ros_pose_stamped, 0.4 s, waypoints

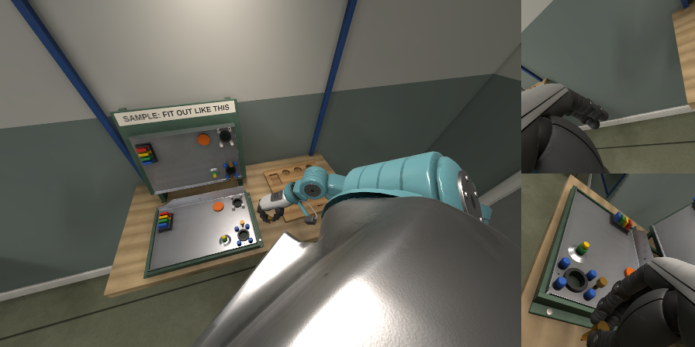R 257 -316 94, 2 1 -100, 87 50 2, 6, tips 15 35 124, 24 55 125, 7 57 126. L 362 302 255, 0 0 -100, -100 0 0, 96, tips 15 12 123, 21 -106 124, 4 -106 125. Base. Head -50 46. Camera 84 -61 633, 45 -53 -72, -76 -65 0
right_pose: {position: {x: 0.2570, y: -0.3160, z: 0.0939}, orientation: {x: 0.502, y: 0.865, z: 0.008, w: 0.006}}
right_gripper: {position: 0.0065}
right_thumb: {thumb_x: 0.0155, thumb_y: 0.0346, thumb_z: 0.1245}
right_index: {index_x: 0.0239, index_y: 0.0547, index_z: 0.1249}
right_middle: {middle_x: 0.0070, middle_y: 0.0574, middle_z: 0.1263}
left_pose: {position: {x: 0.3616, y: 0.3022, z: 0.2548}, orientation: {x: 0.707, y: -0.707, z: -0.001, w: 0.001}}
left_gripper: {position: 0.0960}
left_thumb: {thumb_x: 0.0152, thumb_y: 0.0120, thumb_z: 0.1231}
left_index: {index_x: 0.0212, index_y: -0.1057, index_z: 0.1242}
left_middle: {middle_x: 0.0041, middle_y: -0.1062, middle_z: 0.1253}
base: {forward: 0.0000, left: 0.0000, turn_left: 0.000}
head: {pan: -0.869, tilt: 0.804}

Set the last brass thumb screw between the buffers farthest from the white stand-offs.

right_pose: {position: {x: 0.2763, y: -0.2428, z: 0.0931}, orientation: {x: 0.370, y: 0.929, z: 0.015, w: 0.005}}
right_gripper: {position: 0.0000}
right_thumb: {thumb_x: 0.0165, thumb_y: 0.0514, thumb_z: 0.1185}
right_index: {index_x: 0.0224, index_y: 0.0487, index_z: 0.1228}
right_middle: {middle_x: 0.0059, middle_y: 0.0474, middle_z: 0.1214}
left_pose: {position: {x: 0.3618, y: 0.3022, z: 0.2546}, orientation: {x: 0.707, y: -0.707, z: -0.001, w: 0.001}}
base: {forward: 0.0002, left: 0.0000, turn_left: 0.000}
